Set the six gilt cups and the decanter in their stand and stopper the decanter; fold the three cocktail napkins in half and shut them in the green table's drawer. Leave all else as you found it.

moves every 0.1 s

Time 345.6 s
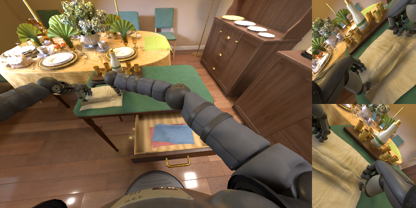C550 R440621376500600504475496597016t516534622i520562625m504566625r488560622l472562609e519568316 L390621366500600504494504400040t515478624i521423626m504423626r487423622l472421609e367561264 E494550

R500503498t501517494i500488497m500492498r500498500 Lt500515501
R501503497t502520492i500488496m500491497l500498500 Lt500514501
Rt502515494i500491497m500492498r500497500l500497500 Lt500513500
R501502498i499489496l500497500 Lt500513500
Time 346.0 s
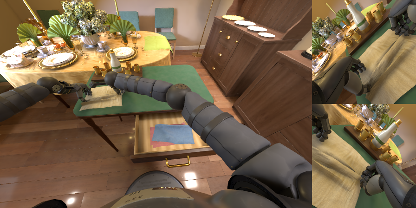C550 R440622376500600504475496597000t517543620i521557624m504558623r488558622l472560609e520569316 L390621366500600504494504400045t515483625i521423626m504423626r487423622l472421609e367560264 E494550

Rt501513495m500495499r500497500l500497500
R500502498t501513495i499487496r500497500 Lt500510500
Rt502514494m501494498l500498500
Ri500485495r500498500l500498500 Lt500509500
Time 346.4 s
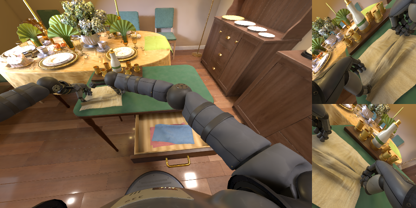C550 R440621375499600504475496597000t516544620i520558625m504557624r488554622l472556609e520569316 L390621366500600504494504400048t515485624i521423626m504423626r487423622l472421609e367561264 E494550

Rt502515493m501493498r500498500l500498500
Rl500498500 Lt500508501
Rt501516493i499485494m500493498 Lt500507501
Rr500499500l500499500
Rt501517493i499484494m500493497l500499500 Lt501506500
Rm500492497r500498500
Rl500499500
Rt502518492i499483494l500499500 Lt501506500
Rm501492497l500498500
Rr500499500 Lt501505500
